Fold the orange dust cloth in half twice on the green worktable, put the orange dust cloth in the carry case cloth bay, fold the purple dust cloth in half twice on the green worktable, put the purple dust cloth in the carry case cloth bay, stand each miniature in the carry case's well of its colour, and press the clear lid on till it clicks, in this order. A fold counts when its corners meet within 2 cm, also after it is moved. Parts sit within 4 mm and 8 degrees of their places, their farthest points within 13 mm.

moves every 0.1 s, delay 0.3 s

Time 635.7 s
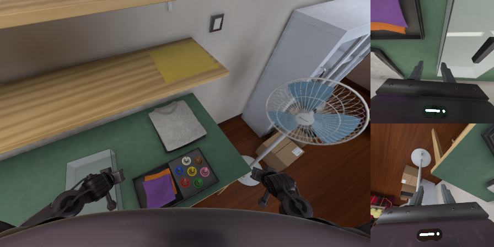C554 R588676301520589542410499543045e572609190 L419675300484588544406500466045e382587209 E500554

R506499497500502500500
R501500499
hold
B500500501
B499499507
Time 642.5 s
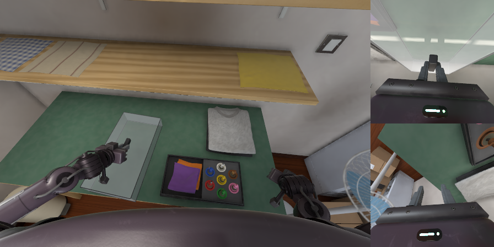C554 R603676297528588537420500561045e568611190 L430658327514572568402499521018e376583222 E500554

L533498492496514503500e507517511
L533498491496514502500e508519512
L533499490497515502500e510519513
L533499491497515501500e511519514
L533498492497514501500
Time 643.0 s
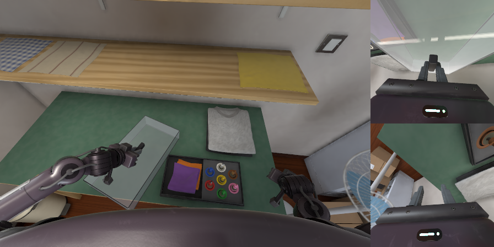C555 R603676297528588537420500561045e568611190 L447657322526579555412496547018e376586227 E500554

L533498492498514501500
L533498491498515500500
L532498490498515499500
L532498491499515499500
L532498491499515498500
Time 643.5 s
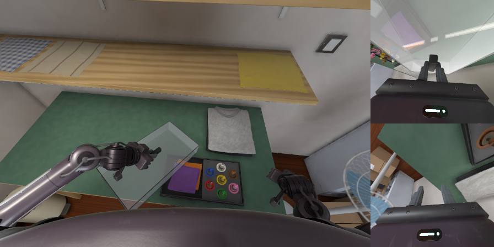C555 R603676297528588537420500561045e568611190 L465658317537583541429498570018e382597235 E500554

L533498491499514498500
L532498491499514498500
L532498491500515497500
L532498491501515496500
L532497491501514496500
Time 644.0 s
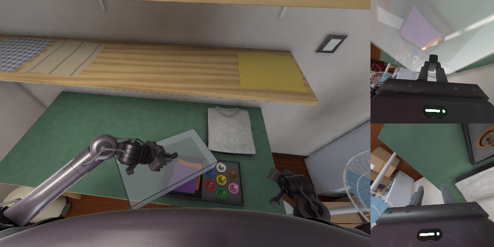C555 R603676297528588537420500561045e568611190 L485658312550583523455502589018e393607247 E500554

L532497491501514496500
L532497491501514495500
L531498491501514495500
L531497491502514494500
L531498491502513494500
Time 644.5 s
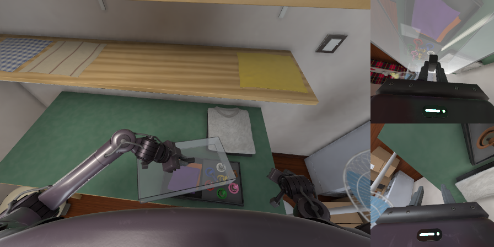C555 R603676297528588537420500561045e567611190 L503657308561579508483503598018e403612256 E500554

L529503491502512494500
L525510492502511494500
L514521496
L503531498500501499500
L498533498
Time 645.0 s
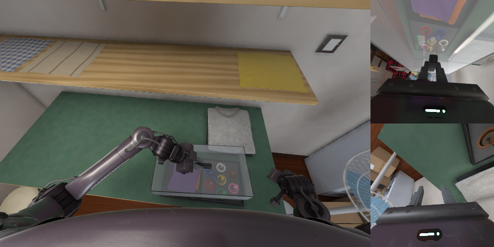C555 R603676297528588537420500561045e567611190 L518659304569572495507501600018e411615261 E500554

L497527499
L498515499
hold
hold
hold
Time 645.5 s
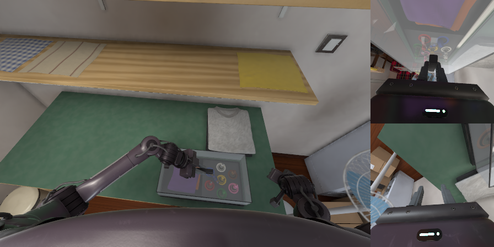C555 R603676297528588537420500561045e567611190 L521674303570571493510500599018e416617260 E500554

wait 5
L498498499
hold
hold
hold
L499485499
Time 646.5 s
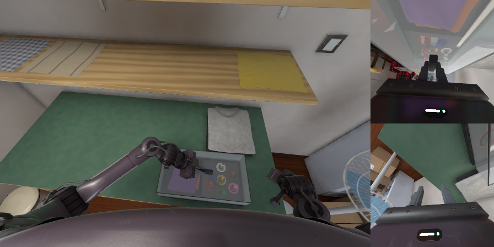C555 R603676297528588537420500561045e567611190 L521675303570571493510500600018e416618260 E500554

L499470499
L499460500
L496459500
L481468504501498499500
L464481508500495499500
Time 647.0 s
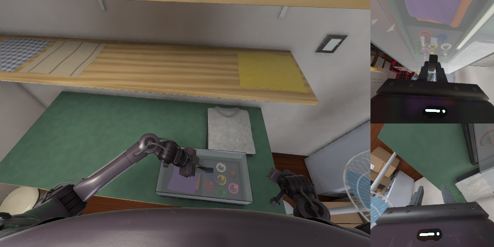C555 R603676297528588537420500561045e567611190 L520664303570571493510501600018e414616261 E500554

L451491511500494499500
L447496513500493499500
L447499513500493500500
L448499513500493500500
L448499513500493500500
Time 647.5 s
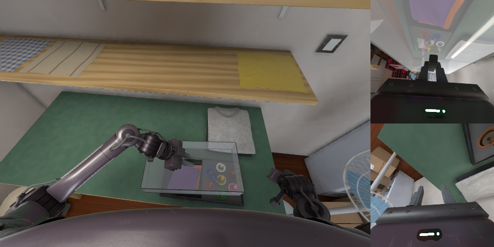C555 R603676297528588537420500561045e567611190 L504655308571571498502500600018e403612258 E500554

L447499513500493500500
L447499513500493501500e480482484
L447499513500492501500e482482485
L448499513501492500500
L448499513501493500500
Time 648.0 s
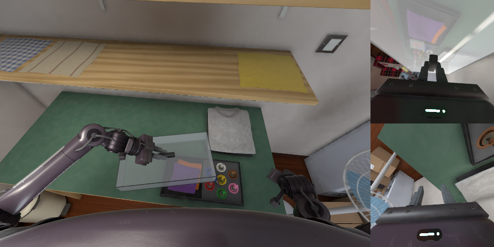C555 R603676297528588537420500561045e567611190 L475655315571570508488501599018e387601248 E500554

L448499513500493501500
L447499514500493501500
L448499513500493500500
L448499513500492500500
L448498513500492500500
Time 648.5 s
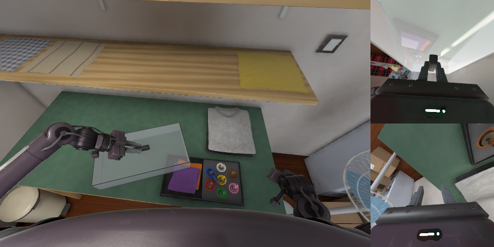C555 R603676297528588537420500561045e568611190 L446655323569571518474500597018e379590241 E500554

L449498512500493501500
L458498510500494501500
L470498508500495500500
L485498503
hold
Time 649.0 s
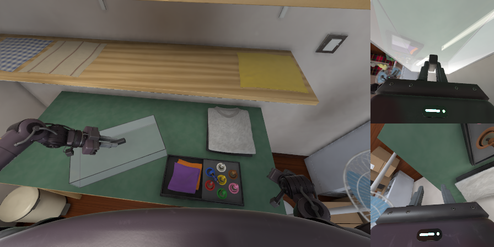C555 R603675297528588537420500561045e568611190 L417655331565571527462500592018e375583241 E500554

hold
hold
hold
hold
hold
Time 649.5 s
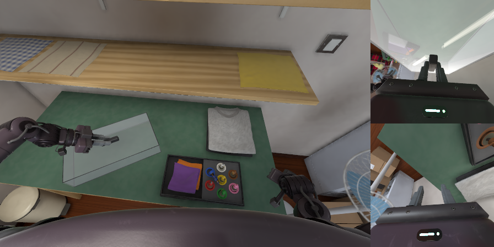C555 R603676297528588537420500561045e568611190 L411655333565571529459500591018e374581242 E500554

hold
L503498499
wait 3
B499503498
B496512491
B491525482
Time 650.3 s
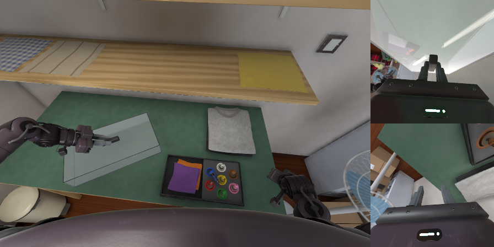C555 R603676297528588537420500561045e568611190 L411655333565571529459501591018e374582242 E500554

B487538473
B485546468
B484549466
B485546468
B487538473
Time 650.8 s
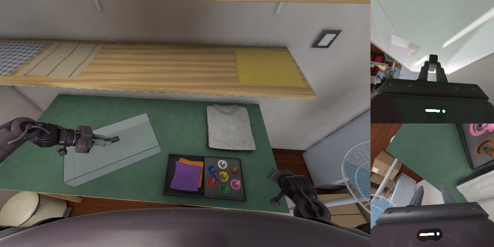C555 R602676296528589537420500561045e562610187 L410655332564571529459500591018e370581241 E500554

L505497501 B491526481
B496512491
hold
hold
hold
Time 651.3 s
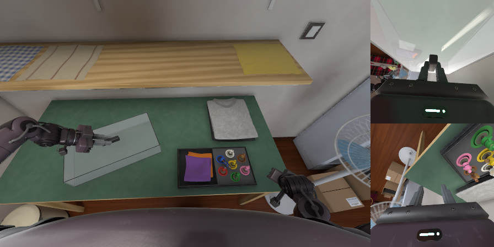C554 R605675297529588537420500561045e570611191 L413655333565570529459501591018e377582243 E500554

hold
hold
hold
hold
hold
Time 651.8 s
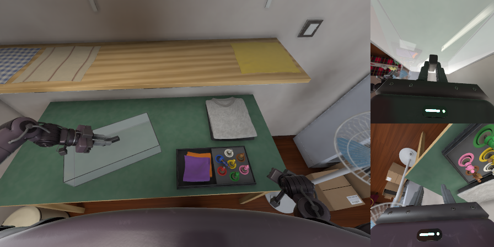C555 R603676296528588537420500561045e567611189 L411655332565571529459500591018e374582241 E500554

hold
R494501503498494500500
R485501507497487500497 L500498498
R478501511496481501500
R472501513495477501500
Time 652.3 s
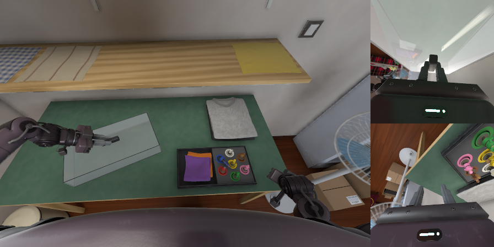C555 R603676297528588537420500561045e568611190 L411655333565571529459501591018e374582242 E500554

R471502514495475501500
R472502514495475501500
R472501514495475501494
R471502514495475500491
R471502514496475500500
